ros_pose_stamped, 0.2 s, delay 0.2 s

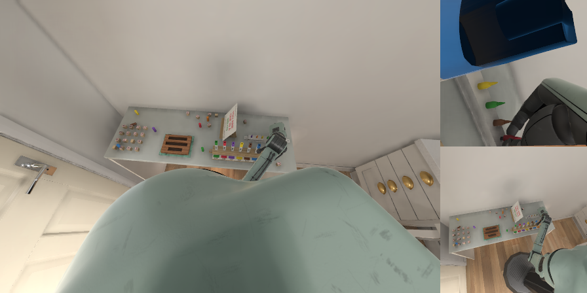R 275 -572 37, -21 -54 -81, 87 -48 10, 0, tips 19 44 148, 22 68 149, 8 53 83, -13 49 74. Base. Head -33 62. Camera 84 -35 775, 39 -25 -88, -54 -84 0
pose: {position: {x: 0.2747, y: -0.5716, z: 0.0372}, orientation: {x: 0.828, y: 0.470, z: -0.234, w: 0.195}}
gripper: {position: 0.0000}
thumb: {thumb_x: 0.0192, thumb_y: 0.0438, thumb_z: 0.1483}
index: {index_x: 0.0221, index_y: 0.0683, index_z: 0.1492}
middle: {middle_x: 0.0081, middle_y: 0.0529, middle_z: 0.0829}
ring: {ring_x: -0.0132, ring_y: 0.0487, ring_z: 0.0740}
base: {forward: 0.0000, left: 0.0000, turn_left: 0.000}
head: {pan: -0.576, tilt: 1.084}

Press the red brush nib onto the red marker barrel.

pose: {position: {x: 0.2846, y: -0.5443, z: 0.0887}, orientation: {x: 0.838, y: 0.454, z: -0.239, w: 0.187}}
thumb: {thumb_x: 0.0203, thumb_y: 0.0463, thumb_z: 0.1473}
index: {index_x: 0.0220, index_y: 0.0667, index_z: 0.1484}
middle: {middle_x: 0.0081, middle_y: 0.0529, middle_z: 0.0777}
ring: {ring_x: -0.0132, ring_y: 0.0496, ring_z: 0.0701}
